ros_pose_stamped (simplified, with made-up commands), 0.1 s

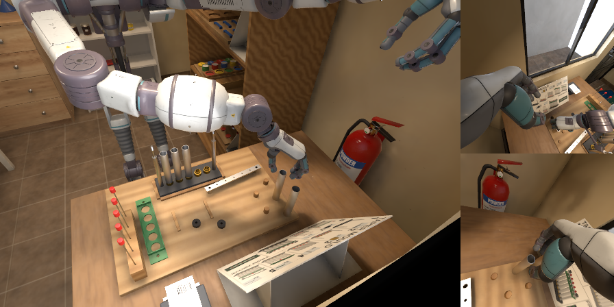R 732 390 192, 0 0 -100, 62 79 0, 42, tips 22 27 153, 34 89 155, 9 90 155. L 809 541 596, -26 -47 -85, -96 21 18, 42, tips 22 -27 153, 30 -89 155, 6 -89 154. Base. Camera 1145 -17 807, -63 32 -71, 41 91 4
right_pose: {position: {x: 0.7317, y: 0.3896, z: 0.1916}, orientation: {x: -0.326, y: -0.945, z: -0.001, w: 0.000}}
right_gripper: {position: 0.0421}
right_thumb: {thumb_x: 0.0215, thumb_y: 0.0268, thumb_z: 0.1530}
right_index: {index_x: 0.0335, index_y: 0.0890, index_z: 0.1545}
right_middle: {middle_x: 0.0091, middle_y: 0.0895, middle_z: 0.1545}
left_pose: {position: {x: 0.8086, y: 0.5415, z: 0.5965}, orientation: {x: 0.623, y: -0.732, z: 0.099, w: 0.259}}
left_gripper: {position: 0.0423}
left_thumb: {thumb_x: 0.0215, thumb_y: -0.0265, thumb_z: 0.1533}
left_index: {index_x: 0.0297, index_y: -0.0893, index_z: 0.1547}
left_middle: {middle_x: 0.0060, middle_y: -0.0891, middle_z: 0.1543}
base: {forward: 0.0000, left: 0.0000, turn_left: 0.000}

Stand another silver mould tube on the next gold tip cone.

right_pose: {position: {x: 0.7292, y: 0.3913, z: 0.1897}, orientation: {x: -0.324, y: -0.946, z: 0.000, w: 0.002}}
right_gripper: {position: 0.0424}
right_thumb: {thumb_x: 0.0218, thumb_y: 0.0264, thumb_z: 0.1530}
right_middle: {middle_x: 0.0090, middle_y: 0.0892, middle_z: 0.1544}
left_thumb: {thumb_x: 0.0217, thumb_y: -0.0263, thumb_z: 0.1533}
left_index: {index_x: 0.0297, index_y: -0.0888, index_z: 0.1549}
left_middle: {middle_x: 0.0060, middle_y: -0.0898, middle_z: 0.1550}
